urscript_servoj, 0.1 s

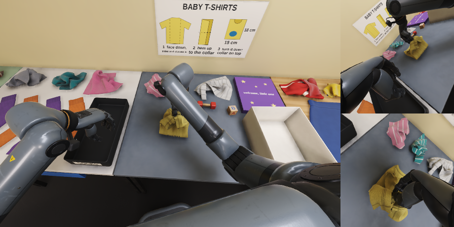R joints 23 13 -21 101 18 -113 52, 514 -141 113, -49 19 -85, 79 -31 -53, 0, tips 16 44 121, 25 58 124, 6 57 123, -13 54 121. L joints 5 51 -19 142 48 -76 12, 439 146 201, 0 -1 -100, -74 67 0, 36, tips 16 -20 124, 26 -72 125, 6 -73 125, -15 -73 121. Torso joints 696. Base. Head -14 53. Camera 122 -18 663, 59 -15 -79, -25 -97 0
servoj([0.3938, 0.2307, -0.3658, 1.7649, 0.3147, -1.9642, 0.9025]) # right
rq_move(255) # right
set_thumb([0.016, 0.044, 0.121]) # right
set_index([0.025, 0.058, 0.124]) # right
set_middle([0.006, 0.057, 0.123]) # right
set_ring([-0.013, 0.054, 0.121]) # right
servoj([0.0824, 0.8910, -0.3338, 2.4811, 0.8379, -1.3273, 0.2119]) # left
rq_move(160) # left
set_thumb([0.016, -0.020, 0.124]) # left
set_index([0.026, -0.072, 0.125]) # left
set_middle([0.006, -0.073, 0.125]) # left
set_ring([-0.015, -0.073, 0.121]) # left
set_torso([0.696])
set_base([0.000, 0.000, 0.0000])
set_head([-0.2480, 0.9182])

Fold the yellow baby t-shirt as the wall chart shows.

servoj([0.4094, 0.2326, -0.3594, 1.7292, 0.3253, -1.9512, 0.8934]) # right
set_thumb([0.021, 0.067, 0.109]) # right
set_index([0.024, 0.042, 0.117]) # right
set_middle([0.006, 0.050, 0.120]) # right
servoj([0.0833, 0.8907, -0.3343, 2.4803, 0.8379, -1.3274, 0.2120]) # left
set_middle([0.006, -0.072, 0.125]) # left
set_base([0.000, 0.000, 0.0002])
